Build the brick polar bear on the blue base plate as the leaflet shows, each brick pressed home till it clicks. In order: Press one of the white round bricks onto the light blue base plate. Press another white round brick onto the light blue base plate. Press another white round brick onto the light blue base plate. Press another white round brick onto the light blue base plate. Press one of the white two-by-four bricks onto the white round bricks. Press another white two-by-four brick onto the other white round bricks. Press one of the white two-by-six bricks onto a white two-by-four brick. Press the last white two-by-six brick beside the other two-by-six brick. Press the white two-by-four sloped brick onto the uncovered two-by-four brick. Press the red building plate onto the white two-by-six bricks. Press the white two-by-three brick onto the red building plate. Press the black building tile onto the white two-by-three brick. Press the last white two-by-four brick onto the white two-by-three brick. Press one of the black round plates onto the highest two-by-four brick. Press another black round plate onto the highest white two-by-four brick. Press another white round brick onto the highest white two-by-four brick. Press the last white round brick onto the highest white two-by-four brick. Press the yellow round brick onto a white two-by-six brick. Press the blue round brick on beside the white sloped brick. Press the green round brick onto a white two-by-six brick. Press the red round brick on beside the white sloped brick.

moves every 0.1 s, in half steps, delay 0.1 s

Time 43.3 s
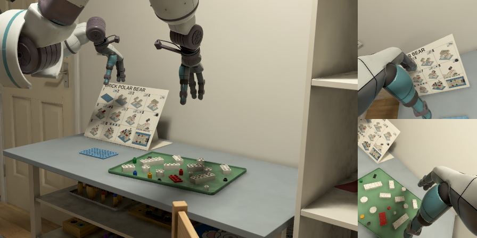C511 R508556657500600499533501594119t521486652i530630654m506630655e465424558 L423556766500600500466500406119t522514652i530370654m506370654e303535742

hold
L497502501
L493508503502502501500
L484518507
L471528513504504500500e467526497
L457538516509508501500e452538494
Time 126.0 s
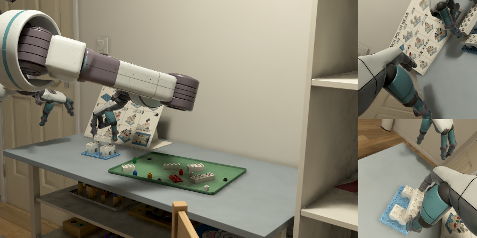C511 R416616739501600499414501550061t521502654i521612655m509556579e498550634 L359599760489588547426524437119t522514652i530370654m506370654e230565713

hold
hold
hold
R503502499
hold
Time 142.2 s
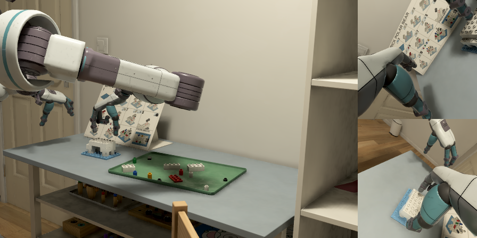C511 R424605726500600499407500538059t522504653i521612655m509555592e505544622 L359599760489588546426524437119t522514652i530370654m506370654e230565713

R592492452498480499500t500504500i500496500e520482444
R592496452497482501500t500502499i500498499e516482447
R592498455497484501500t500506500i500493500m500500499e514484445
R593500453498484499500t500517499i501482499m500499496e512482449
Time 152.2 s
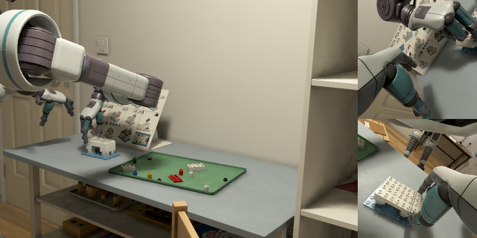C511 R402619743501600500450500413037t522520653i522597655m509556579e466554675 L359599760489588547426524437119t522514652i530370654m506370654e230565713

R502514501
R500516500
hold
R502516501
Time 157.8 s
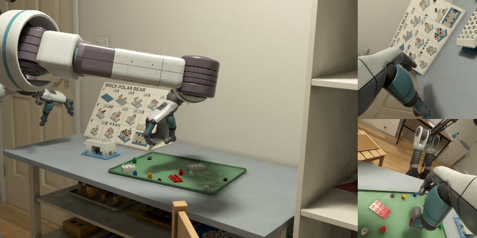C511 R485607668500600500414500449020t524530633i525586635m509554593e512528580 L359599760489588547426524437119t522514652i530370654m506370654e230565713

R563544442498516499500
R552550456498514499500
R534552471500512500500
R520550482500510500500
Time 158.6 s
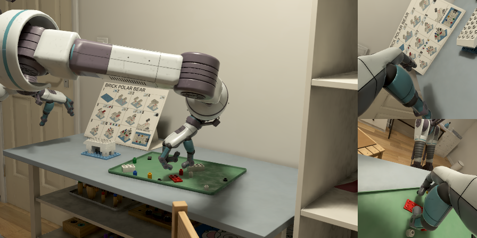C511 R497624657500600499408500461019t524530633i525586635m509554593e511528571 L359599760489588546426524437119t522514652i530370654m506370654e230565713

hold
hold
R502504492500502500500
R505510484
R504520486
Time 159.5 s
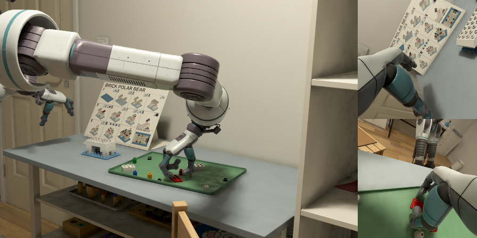C511 R498631654500600499407500462019t524530633i525586635m509554593e511529571 L359599760489588546426524437119t522514652i530370654m506370654e230565713

R500514500
R500506500
R500502500
hold
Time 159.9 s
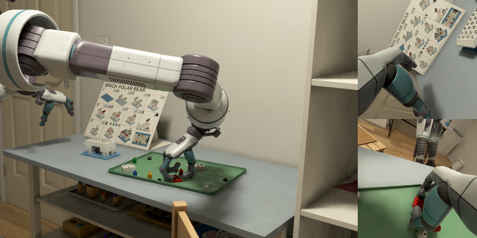C511 R498633654500600499407500462019t524530633i525586635m509554593e511530571 L359599760489588547426524437119t522514652i530370654m506370654e230565713

hold
Rt500503500i500496500
Rt500505500i501495500
Ri501495500
Ri501495500
Rt500502500i501495500
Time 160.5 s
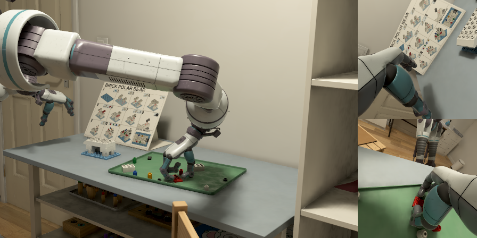C511 R498633654500600499407500462012t524535633i526581636m509554593e511530571 L359599760489588547426524437119t522514652i530370654m506370654e230565713

Ri500495500
Rt500502500i500495500
Rt500503500i500495500
Rt500499500i500499500
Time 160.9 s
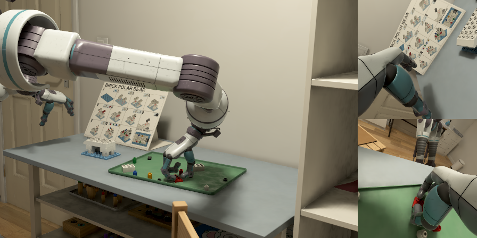C511 R498632654500600499407500462008t524536634i526575636m509554593e511530571 L359599760489588547426524437119t522514652i530370654m506370654e230565713

Rt500501498i501497498m500500499
Rt500504497i501496497m500500496
Rt500506497i501495497
Rm500500496
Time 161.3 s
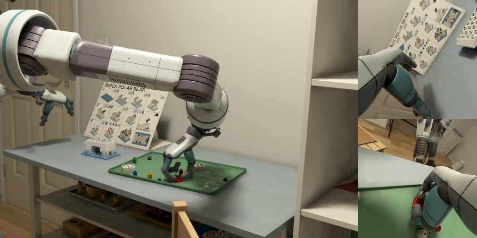C511 R498633654500600499407500462008t524536633i527575636m509554589e511530571 L359599760489588547426524437119t522514652i530370654m506370654e230565713

Rt501506498i501493497m500500496
Rm500500496
Rm500500496
hold
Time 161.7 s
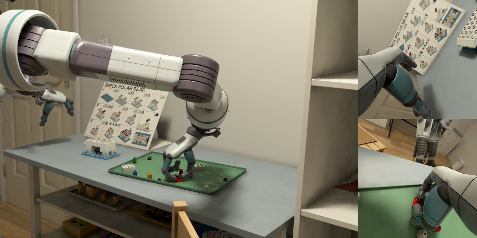C511 R498633654500600499407500462008t524536633i527575636m509554585e511530571 L359599760489588547426524437119t522514652i530370654m506370654e230565713

Rm500500496
R500498500500502500500
R500496500500508500500m500500496
R500496500500516500500
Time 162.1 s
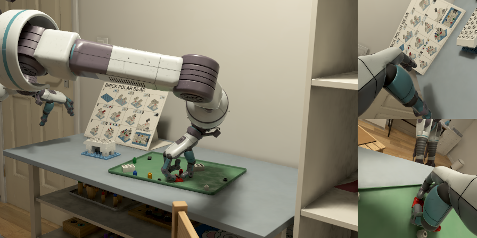C511 R498632654500600499406500465008t524536633i527575636m509554581e511529571 L359599760489588547426524437119t522514652i530370654m506370654e230565713

R502498501500524500500m500501498
R501498503500530500500
R502500504500534500500
R501500505502534501500
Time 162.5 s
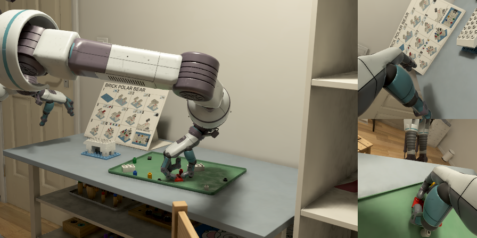C511 R498632655501600498401500486009t524536633i527575636m509555579e510527567 L359599760489588547426524437119t522514652i530370654m506370654e230565713

R503498507502534501500
R502498504502532501500
R501500503502530501500
R502502501502526501500
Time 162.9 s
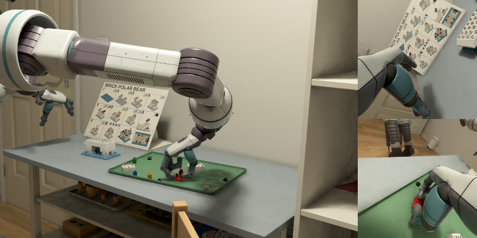C511 R499632656500600499401500510009t524536634i527575636m509555579e510525563 L359599760489588547426524437119t522514652i530370654m506370654e230565713

R502500501502520501500
R500502500500514500500
R500504500500508500500
hold
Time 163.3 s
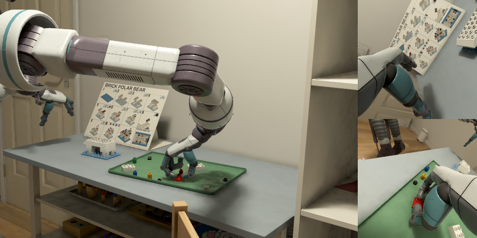C511 R499632656500600499402500521009t524536634i527575636m509555579e509523561 L359599760489588547426524437119t522514652i530370654m506370654e230565713

hold
R500500500
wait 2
Rt500503499i500497499
Rt499500500i500499500
Rt500499500i500501500
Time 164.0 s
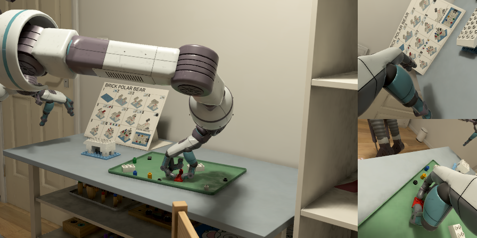C511 R499633656500600499402500522009t524536634i526575636m509555579e509523561 L359599760489588547426524437119t522514652i530370654m506370654e230565713

hold
Rt501498500i500502500
Rt500496500i499506500m500499506
Rt500494500i499509500m500500507
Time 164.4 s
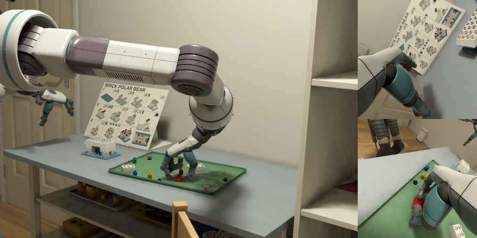C511 R499633656500600499402500522011t524534634i526576636m509555579e509523561 L359599760489588547426524437119t522514652i530370654m506370654e230565713

Rt500491501i499511499m500501509
Ri499509499m500500508
Rt500497500m500499506
R500500500500502500500t500501499m500499504
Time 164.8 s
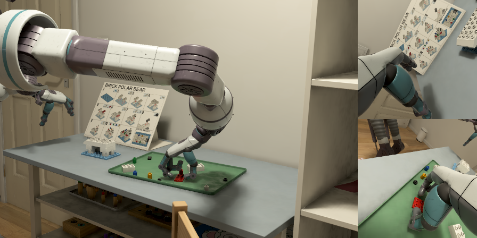C511 R499633656500600499402500522026t524525634i525588635m509555590e509523561 L359599760489588547426524437119t522514652i530370654m506370654e230565713

hold
hold
Rm500500501
R500490500
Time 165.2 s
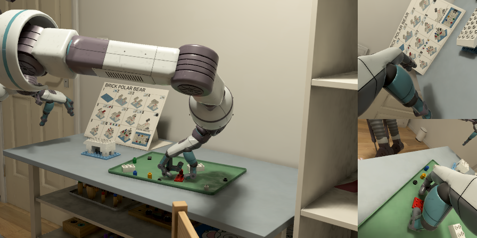C511 R499633656500600499403500522025t524527633i525589635m509554592e509523561 L359599760489588547426524437119t522514652i530370654m506370654e230565713

R500472500
R502456508500498500500
R503450518500496500500
R506462529500496500500
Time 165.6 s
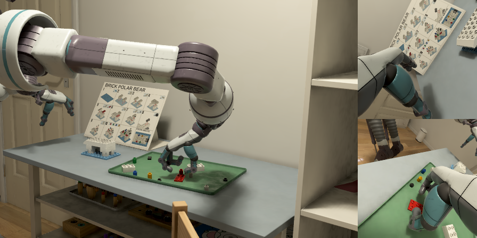C511 R499624658500600499402500521025t524527633i525589635m509554593e509521560 L359599760489588547426524437119t522514652i530370654m506370654e230565713

R510484538500496500500
R510502534
R505512519500498500500
R501514505
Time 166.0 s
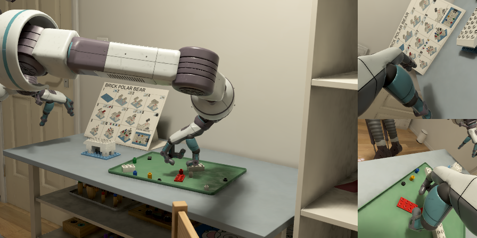C511 R501623664500600499402500519025t524527633i525589635m509554593e510525565 L359599760489588546426524437119t522514652i530370654m506370654e230565713

hold
hold
hold
hold
R499502497500498500500
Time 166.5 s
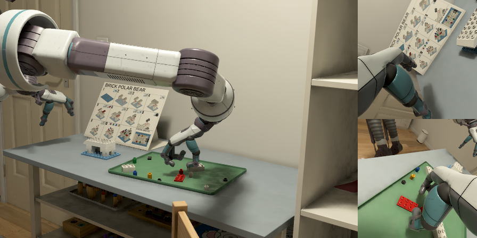C511 R501624664500600499402500519025t524527633i525589635m509554593e510525565 L359599760489588547426524437119t522514652i530370654m506370654e230565713

R497506489
R496514484500496500500
R498524487
R500522496
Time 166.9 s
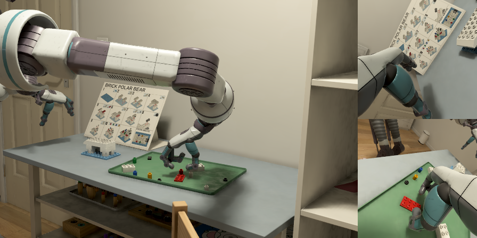C511 R500627662500600500401500516025t524527633i525589635m509554593e510525564 L359599760489588547426524437119t522514652i530370654m506370654e230565713

R500520500
R500522500
R500522500
R500518500
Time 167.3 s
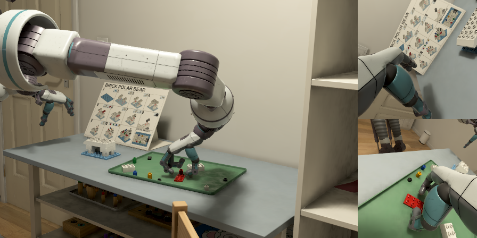C511 R500632662500600499401500516025t524527633i525589635m509554593e510527566 L359599760489588546426524437119t522514652i530370654m506370654e230565713

R500516500
R500512500
hold
hold
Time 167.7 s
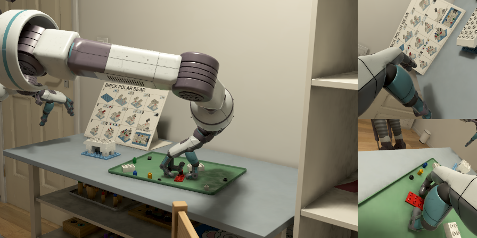C511 R500634662500600499401500516025t524527633i525589635m509554593e510528566 L359599760489588547426524437119t522514652i530370654m506370654e230565713

R500500500
R500502500
hold
hold
hold
Ri500500501
hold
R500502500
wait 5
Rt500504500i500497500
Rt500505500i501495500
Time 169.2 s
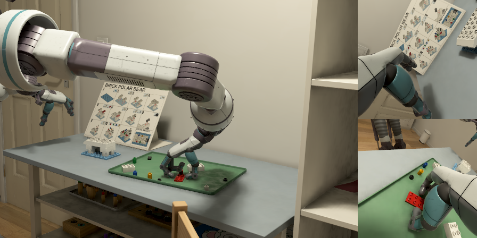C511 R500634662500600500401500516024t524527633i525589635m509554593e510528566 L359599760489588547426524437119t522514652i530370654m506370654e230565713

hold
Rt500503500i501495500
Ri500495500
hold
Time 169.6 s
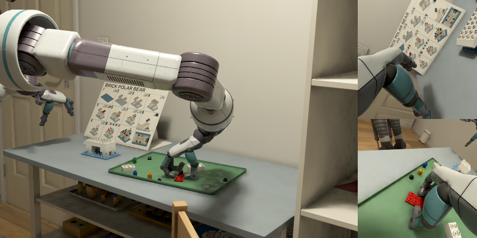C511 R500635662500600499401500516017t524532633i526584635m509554593e510528566 L359599760489588547426524437119t522514652i530370654m506370654e230565713

Rt500502500i500495501
Rt500503500i501496501
Rt500499500i500499500
Rt500502498i500498498m500500499
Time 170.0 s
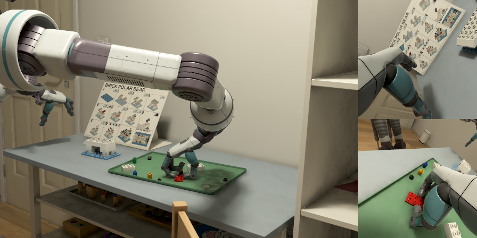C511 R500634662500600499401500516013t524533634i526580636m509554593e510528566 L359599760489588547426524437119t522514652i530370654m506370654e230565713

Rm500500497
Rt500504499i501496499m500500496
Rm500500496
Rm500500497
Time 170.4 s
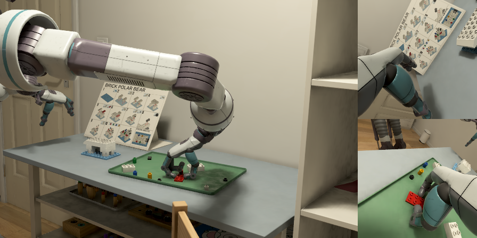C511 R500635662500600499401500516013t524534633i526581635m509554590e510528566 L359599760489588547426524437119t522514652i530370654m506370654e230565713

Rm500500497
hold
hold
R500492500i500495498m500500498
R500484500
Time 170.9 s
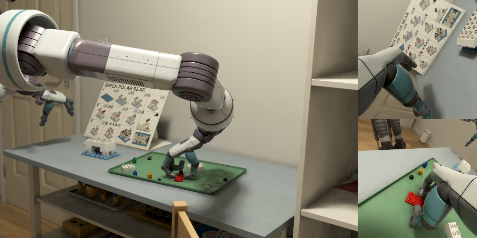C511 R500634662500600499401500516013t524534633i526580635m509554586e510528566 L359599760489588547426524437119t522514652i530370654m506370654e230565713

R500482500t500505498i501494498
R500478500m500501498 L500500500
R499464502
R495450504500502500500t500507497i501492497m500501498
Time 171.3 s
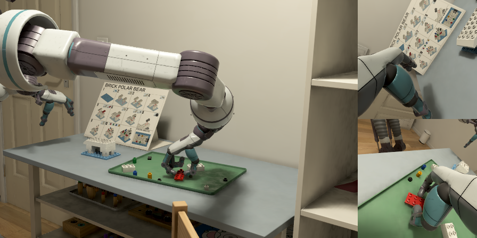C511 R500630662500600500401500516013t524534634i526580635m509555584e510526564 L359599760489588547426524437119t522514652i530370654m506370654e230565713

R482434515500506500500
R466422529500510500500t501508497i501491496m500500498
R447428545500510500500
R433440560499510502500t501509497m500500497
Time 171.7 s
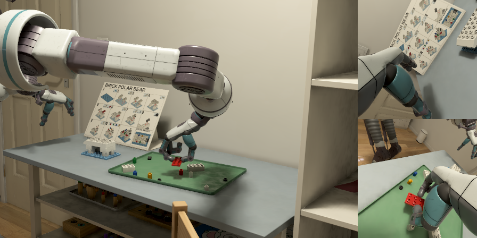C511 R495615666501600500402501522013t524534634i526580636m509555582e510522563 L359599760489588547426524437119t522514652i530370654m506370654e230565713

R426456570499510502500
R422470572500510500500
R418480574502508501500e506526555
R418484574502508501500
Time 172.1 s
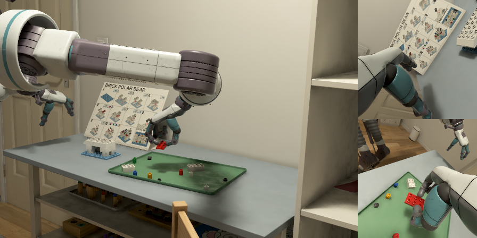C511 R478606681501600499404501529013t524534634i526580635m509555579e511528573 L359599760489588547426524437119t522514652i530370654m506370654e230565713

R418488574502508501500
R418496574502508501500
R417498576502506501500
R418500574502506501500
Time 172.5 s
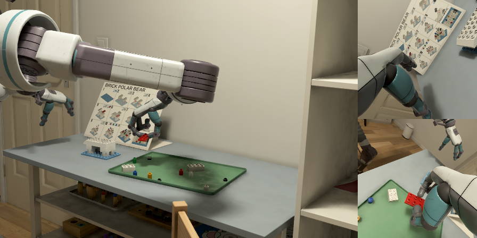C511 R460604698501600499406501534013t524534634i526580635m509555579e511536589 L359599760489588547426524437119t522514652i530370654m506370654e230565713

R418504574500508500500e491530581
R416506573500508500500e487528583
R418506574502508501500e483530583
R419510573502510501500e479530581
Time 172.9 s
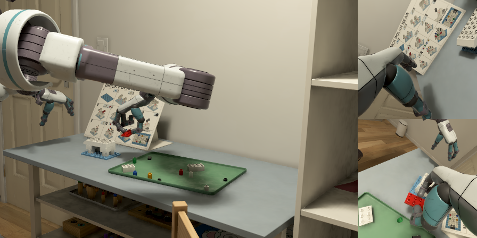C511 R442605714501600498408501539013t524534634i526580635m509555579e508543608 L359599760489588547426524437119t522514652i530370654m506370654e230565713

R427512568503510499500e478528575
R434518559503510499500e477526565
R448524548503510499500e479524550
R461526537503510499500e483520536
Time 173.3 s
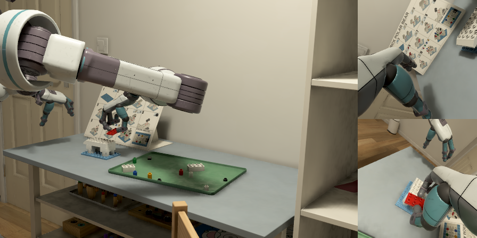C511 R426608728501600498411501546013t524534634i526580635m509555579e503549623 L359599760489588547426524437119t522514652i530370654m506370654e230565713

R479530520e490516517
R493528508502504501500
R500518500
hold
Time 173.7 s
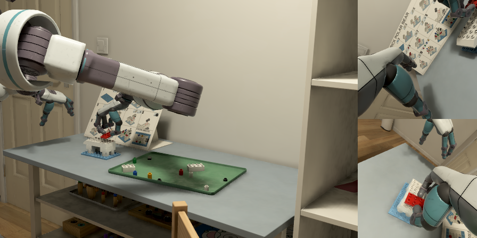C511 R422614733500600499414501550013t524534634i526580635m509555579e501552626 L359599760489588547426524437119t522514652i530370654m506370654e230565713

hold
hold
R499504502499500497500
R499508502496502495500
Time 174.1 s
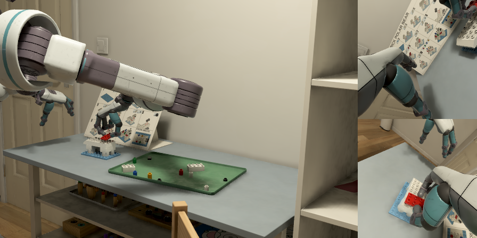C511 R422614732501600499414501550013t524534634i526580635m509555579e501552626 L359599760489588547426524437119t522514652i530370654m506370654e230565713

R499510502
R499512502
R500512500
R501510498
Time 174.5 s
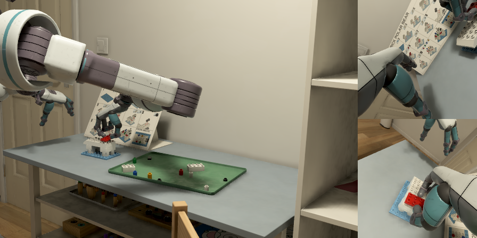C511 R422617733502600497414503551013t524534634i526580635m509555579e500553627 L359599760489588546426524437119t522514652i530370654m506370654e230565713

R501508498
R500508500
R500508500
R500508500
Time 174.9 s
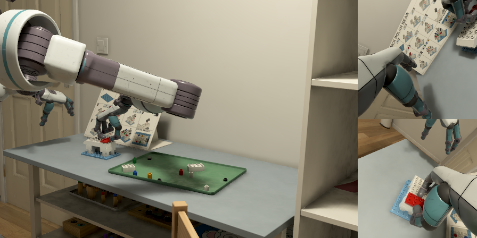C511 R422618732502600497414503551013t524534634i526580635m509555579e500553627 L359599760489588547426524437119t522514652i530370654m506370654e230565713

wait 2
R500502500t500505498i501495498
R500500500t501500500i500499500
R500498500t500499500i500501500
hold
R500492500t500498500i500502500
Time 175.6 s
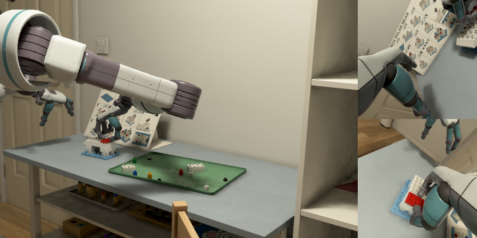C511 R422618732502600497414503551014t525533634i526580635m509555579e500553627 L359599760489588546426524437119t522514652i530370654m506370654e230565713

R500486500t500498500i500504500m500500502
R500484500t500495500i499507500m500499507
R500486500t499497500m500498509
R502490501m500499509
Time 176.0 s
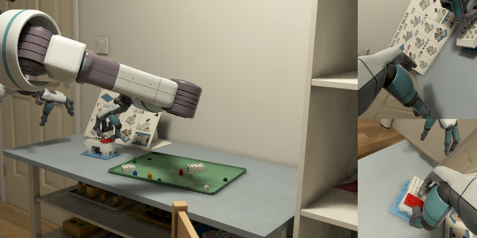C511 R422616732503600497414503551020t525530634i525585635m509554584e500552627 L359599760489588547426524437119t522514652i530370654m506370654e230565713

Rm500500507
R503500499t500500499
hold
hold
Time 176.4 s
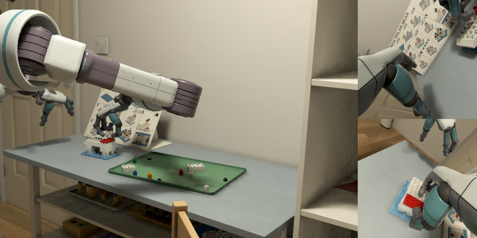C511 R422615732503600497414503551022t524529633i525587635m509554592e501552626 L359599760489588547426524437119t522514652i530370654m506370654e230565713

hold
Rt500503500i500496500m500500501
Rt500505500i501495500
Ri501495500
Ri501495500
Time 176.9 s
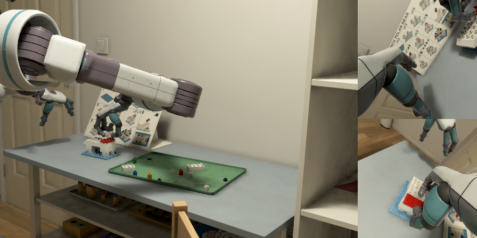C511 R422615732502600497414503551016t524533633i526583635m509554593e501552627 L359599760489588547426524437119t522514652i530370654m506370654e230565713

Ri500495500
Rt500502500i500495500
Rt500502500i500495500
Rt500503500i501495500
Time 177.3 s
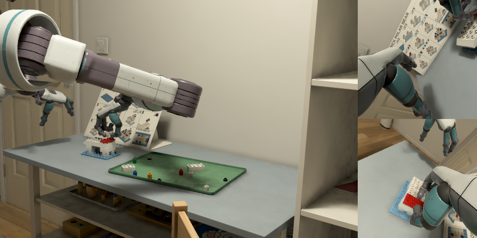C511 R422615732502600497414503551010t524535633i526577635m509554593e501552627 L359599760489588547426524437119t522514652i530370654m506370654e230565713

Rt500503500i501495500
Rt500504500i501495500
hold
Rt500504500i500498500
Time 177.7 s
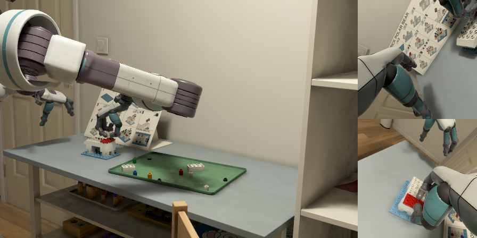C511 R422615732502600497414503551003t524539633i527571636m509554593e501552627 L359599760489588547426524437119t522514652i530370654m506370654e230565713

Rt500504500
Rt500504500
Rt500504500
R500504500t500500499i500499499
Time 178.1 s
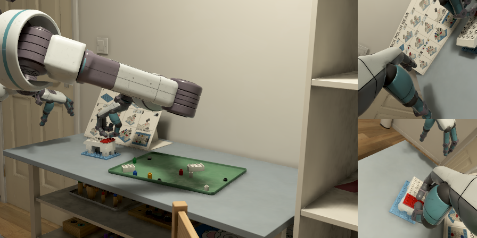C511 R422615732502600497414503551000t524543633i527571636m509554593e501552627 L359599760489588547426524437119t522514652i530370654m506370654e230565713

R500510500t501503498i501496498m500500498
R500514500t500502500i500499500m500501500
R500520500t500502500i500499500m500500499
R502528501t500504499i500497499m500500497
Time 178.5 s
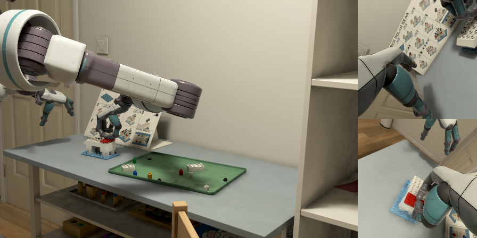C511 R422617733502600498414503551000t524546632i528568634m509554592e500553627 L359599760489588547426524437119t522514652i530370654m506370654e230565713

R503538499t500500501i499503502m500500501
R503540499t500499501i500502502m500500501
R504540498t500500501i500501503m500500499
R504542498t500503500i500499502m500499496
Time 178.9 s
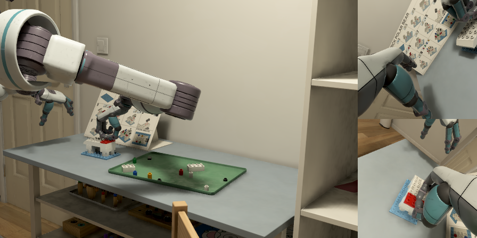C511 R422619733502600498414502551000t525547630i529566631m509554592e500554627 L359599760489588547426524437119t522514652i530370654m506370654e230565713

R505542496t500505500i500498502
R505540496i500498502m500500496
Rm500500496
Rm500500496
